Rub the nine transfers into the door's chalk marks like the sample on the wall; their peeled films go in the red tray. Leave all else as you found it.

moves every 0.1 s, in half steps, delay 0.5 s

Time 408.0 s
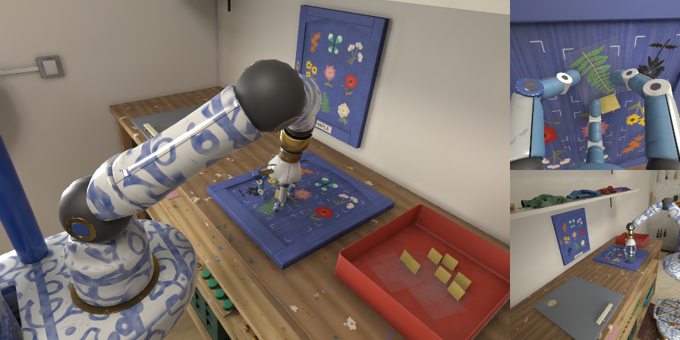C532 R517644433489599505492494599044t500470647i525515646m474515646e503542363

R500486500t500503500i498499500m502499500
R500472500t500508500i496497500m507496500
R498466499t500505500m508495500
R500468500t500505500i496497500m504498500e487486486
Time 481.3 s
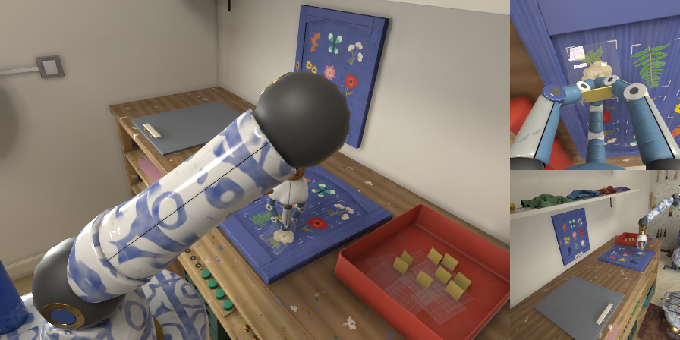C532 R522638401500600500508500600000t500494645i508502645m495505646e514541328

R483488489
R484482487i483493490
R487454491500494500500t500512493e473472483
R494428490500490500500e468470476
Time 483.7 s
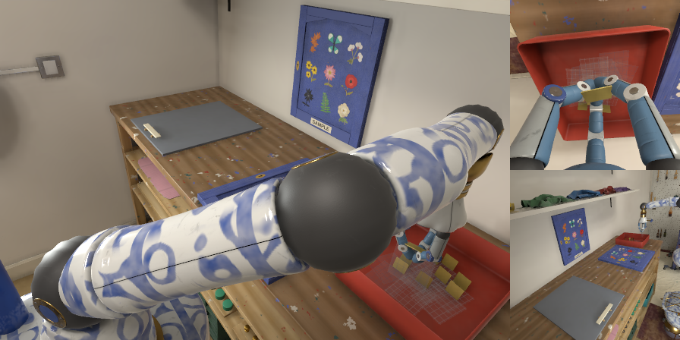C532 R583619355499600500499500600000t500495645i508502645m495505646e520552304

R533564523501500498500
R538554526m525482478
R540548527
R538544526
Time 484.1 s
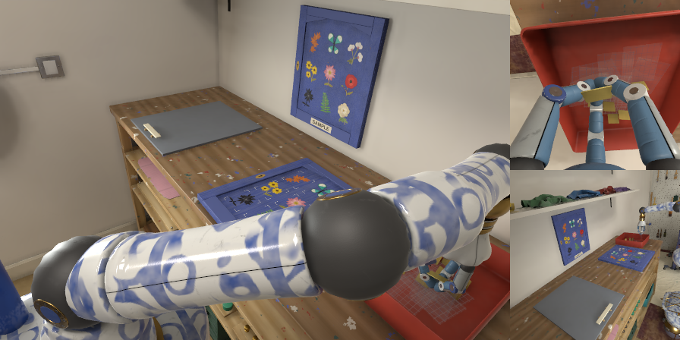C532 R589632353499600500499500600000t500495645i508501645m495505646e525562305

R527530517
hold
Rt500515491i479491486m522483480
Rt500511494i484494490m518486485
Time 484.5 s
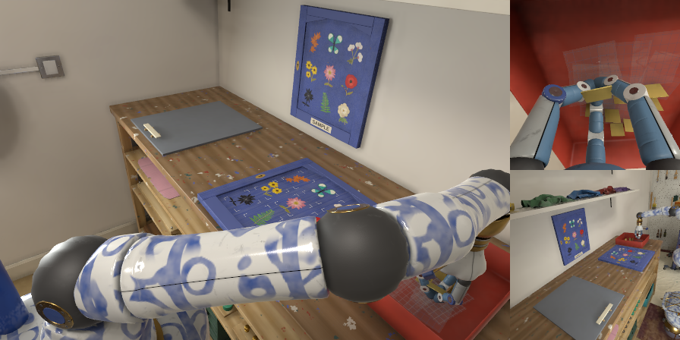C532 R595644358499600500499500600000t500495645i508501645m495505646e530571313

hold
hold
hold
R504502500
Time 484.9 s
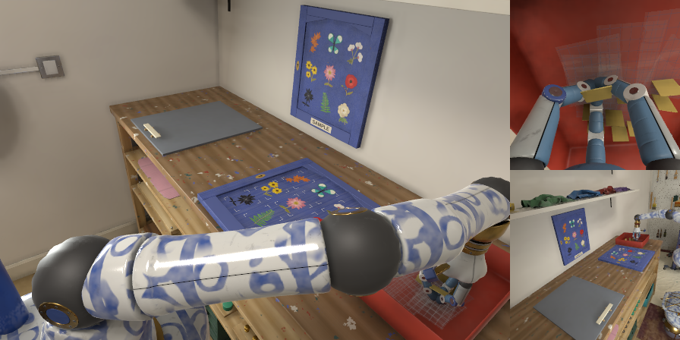C532 R598647360500600500499500600000t500495645i508501645m495505646e531575317

hold
hold
hold
Rt500506497i491497495m510492493
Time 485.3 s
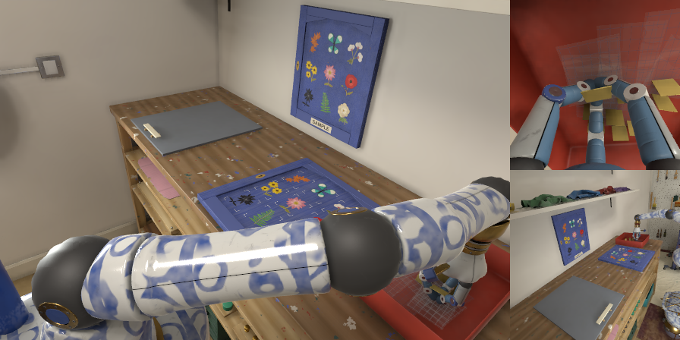C532 R598647360500600500499500600000t500494645i508502645m495505646e531575317

Rt500500499i499500500m501500500
Rt500499500i501500500m499500500
Rt500499500i501500500m499501500
Rt500498499i501501499m499501499
Rt500498499i502501499m498501499
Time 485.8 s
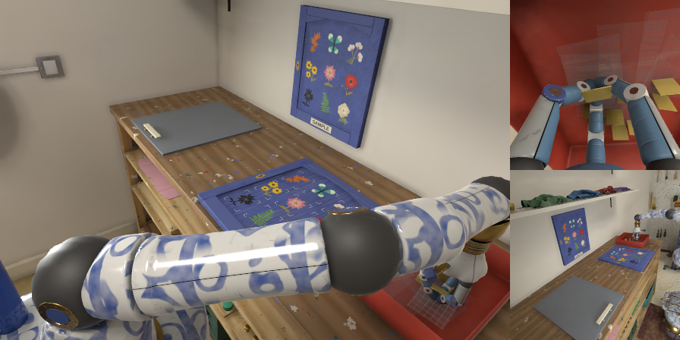C532 R599647360500600500499500600000t500494645i508502645m494505646e531575317

Rt500491500i507505500m491504499
Rt500488501i509507501m489504500
hold
Rt500494501i504505501m495502501
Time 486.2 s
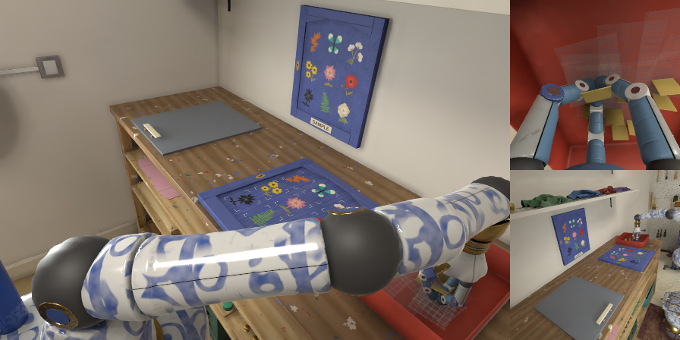C532 R599647360500600500499500600004t500491645i510503645m492507646e531575317

hold
hold
R504498500
R504490500
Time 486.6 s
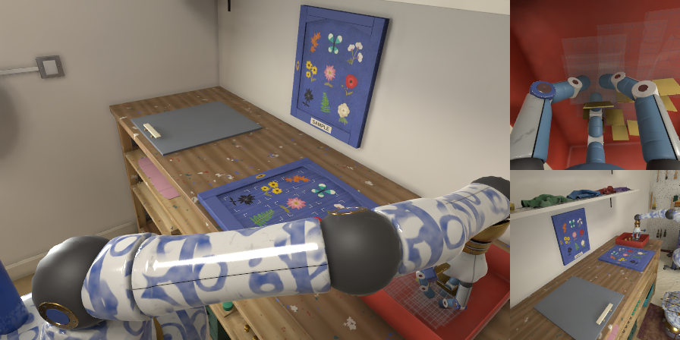C532 R599647360500600500499500600023t500481646i517508646m483510646e531575317

R504464500
R503430499e488462500
R503402499e487454507
R503394499
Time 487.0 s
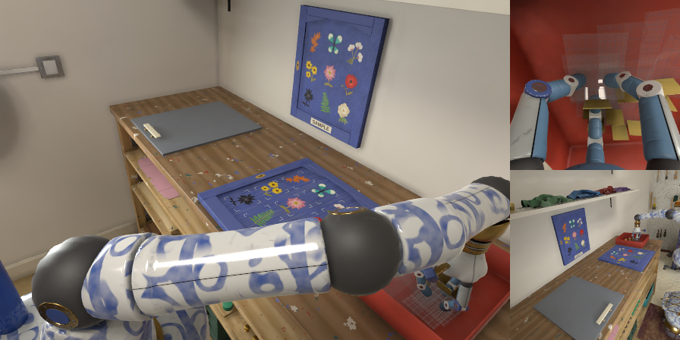C532 R599646360500600500499500600027t500478646i519511646m481511646e531575317

R504416500
R503460499
hold
hold
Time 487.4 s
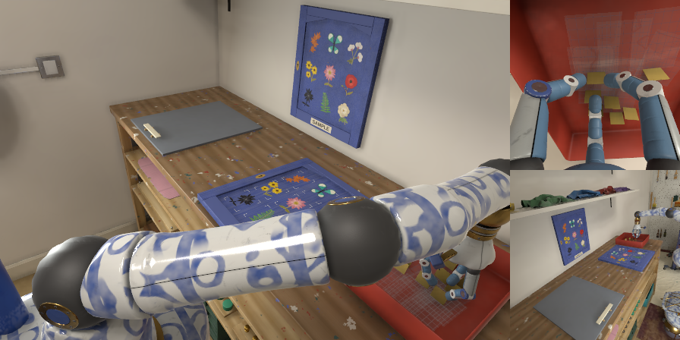C532 R599633360500600500499500600027t500478646i519511646m481511646e530570318

hold
hold
R504504502
R499504513
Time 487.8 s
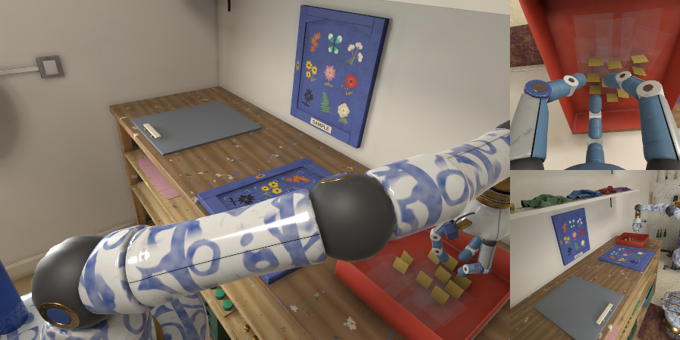C532 R599621360500600500499500600027t500478646i519511646m481511646e528565321

R485502544498498499500
R462500586496496500500e482464541
R432500625494494499500e476450560
R399506650493496501500e463438576
R367512660492498502500e449430588
R336518654489504503500e431422597
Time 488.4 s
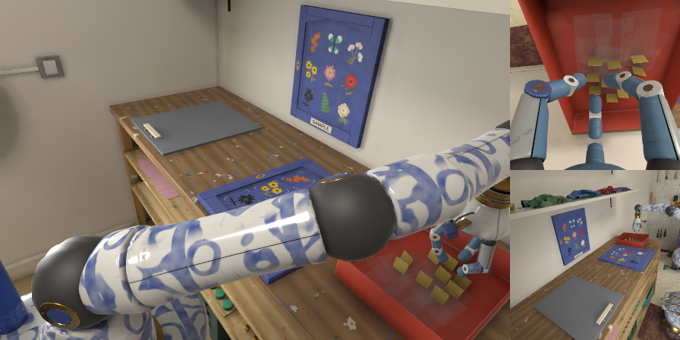C532 R598621362500600500499500600027t500478646i519511646m481511646e528565322

R312524632487512502500e413416596
R296526598487524502500e396414586
R294524563488534500500e382414570
R305520528491544500500e374418552
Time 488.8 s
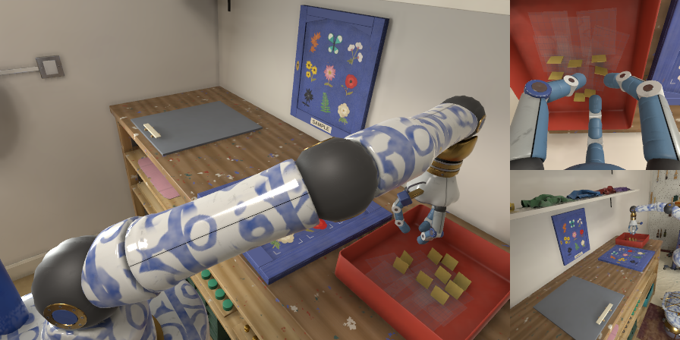C532 R581621388501600495496505600027t500478646i519511646m481511646e522555337

R320516500494552499500e371422532
R339510478497560501500e374430509
R362504465500562500500e385438489
R383500459502562501500e398448474
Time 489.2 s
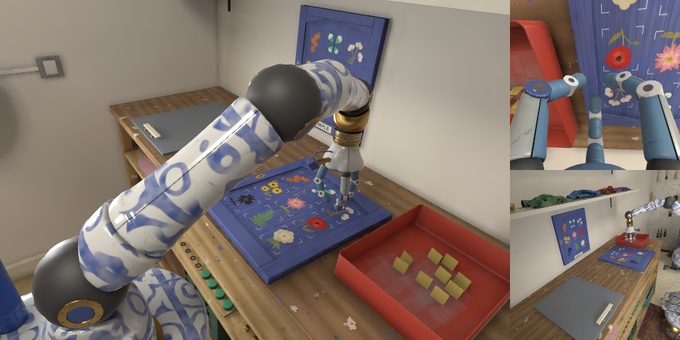C532 R542626413500599486508514599027t500478646i519511646m481511646e502538355

R403500461504558502500e415458467
R423500465505552503500e433466463
R443500471504542505500e450474466
R464500478504530505500e465484472
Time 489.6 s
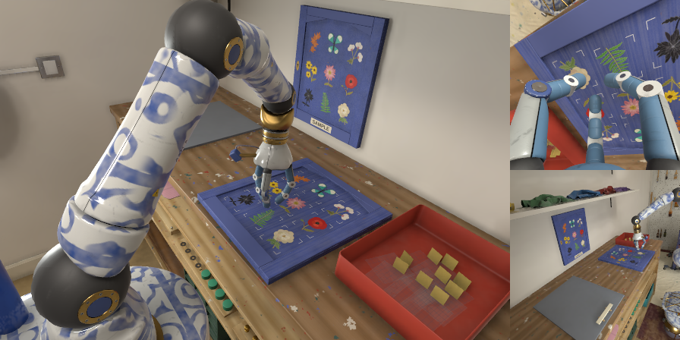C532 R505628412496599484545516588027t500478646i519511646m481511646e477524358

R482500488503516504500
R496502495499506502500
hold
hold
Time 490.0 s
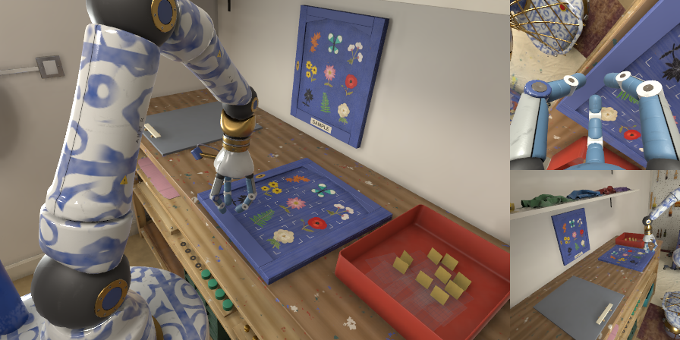C532 R485627405491599490576513564027t500478646i519511646m481511646e464517352

R503502499
hold
hold
R504530502t500502499i498499499m502498499
